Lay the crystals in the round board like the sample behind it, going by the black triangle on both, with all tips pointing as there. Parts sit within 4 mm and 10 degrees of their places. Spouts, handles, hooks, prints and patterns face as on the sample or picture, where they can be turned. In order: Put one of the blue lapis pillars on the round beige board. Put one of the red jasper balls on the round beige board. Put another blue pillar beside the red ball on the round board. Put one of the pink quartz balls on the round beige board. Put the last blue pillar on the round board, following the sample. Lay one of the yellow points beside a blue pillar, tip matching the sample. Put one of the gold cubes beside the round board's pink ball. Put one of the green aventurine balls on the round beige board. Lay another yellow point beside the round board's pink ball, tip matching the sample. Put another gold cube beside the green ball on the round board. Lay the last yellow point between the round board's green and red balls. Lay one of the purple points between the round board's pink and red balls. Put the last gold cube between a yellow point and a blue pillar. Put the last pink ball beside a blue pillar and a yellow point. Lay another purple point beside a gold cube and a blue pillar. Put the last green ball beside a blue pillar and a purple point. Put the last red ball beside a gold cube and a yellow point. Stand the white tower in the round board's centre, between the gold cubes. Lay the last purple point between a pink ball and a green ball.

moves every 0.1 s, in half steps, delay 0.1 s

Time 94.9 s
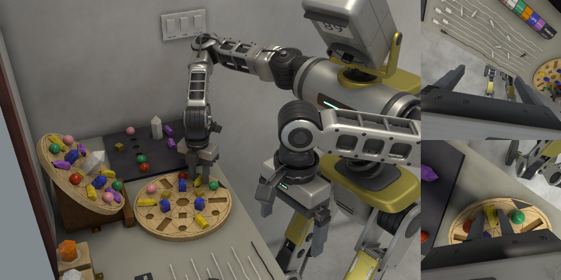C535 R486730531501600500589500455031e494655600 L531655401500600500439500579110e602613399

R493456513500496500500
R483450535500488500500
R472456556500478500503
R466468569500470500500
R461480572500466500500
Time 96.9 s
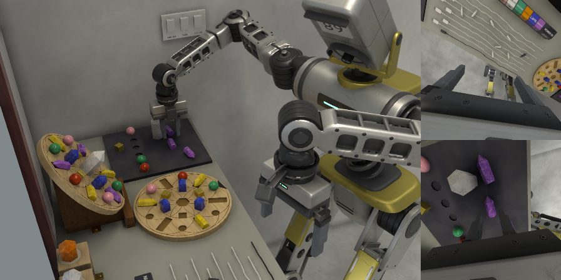C535 R462721579500600501595499532034e518644618 L531655401500600500439500579110e602613399

R498530502
R500536502
R500532500
R498522500
R500516500
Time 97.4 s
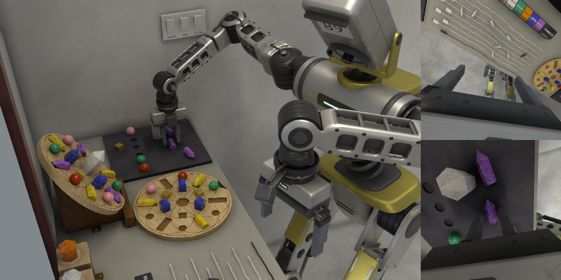C535 R462729580500600501595499532034e516645617 L531655401500600500439500579110e602613399

hold
hold
hold
R500500500500500500466
hold
hold
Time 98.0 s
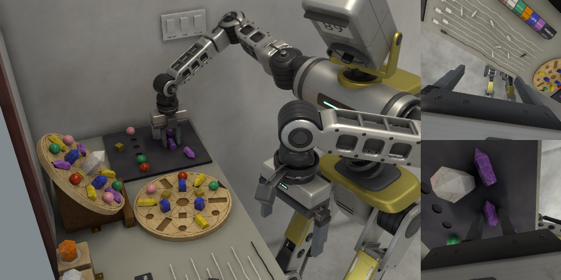C535 R462730580500600501595499532022e515645617 L531655401500600500439500579110e602613399

hold
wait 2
R500480498
R500460492e511504506
R499458463498498500500
R500468431498494500500
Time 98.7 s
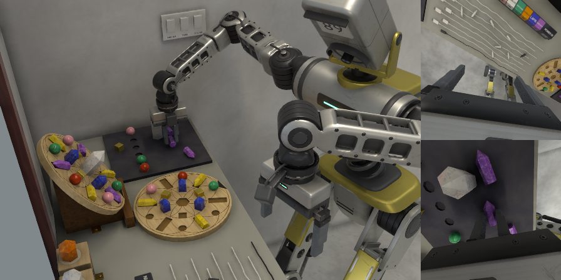C535 R462726579500600501595499532022e516645617 L531655401500600500439500580110e602613399

R500478410500490500500
R499486404500488500500
R499494402500488500500
R501500402500486500500
R501504404500486500500
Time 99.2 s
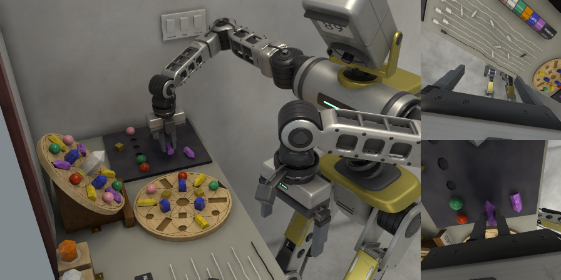C535 R462720557500600501592500540022e505649611 L531655401500600500439500579110e602613399

R501510406500488500500
R500516410498488500500
R500520418498488502500
R501524443500490502500
R500524469500492500500
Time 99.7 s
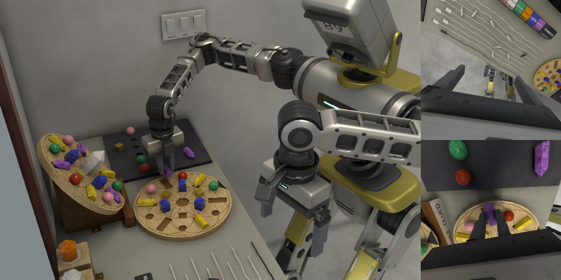C535 R462723532500600500586500551022e491655597 L531655401500600500439500579110e602613399

R500516488
hold
hold
hold
R498504500
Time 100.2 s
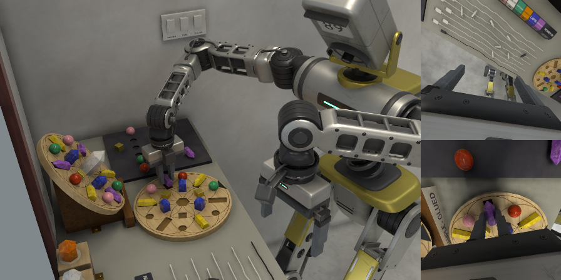C535 R462727528500600500584500554022e489656593 L531655401500600500439500579110e602613399

R498510500
R500514500
R500514500
R500510500
R500506500
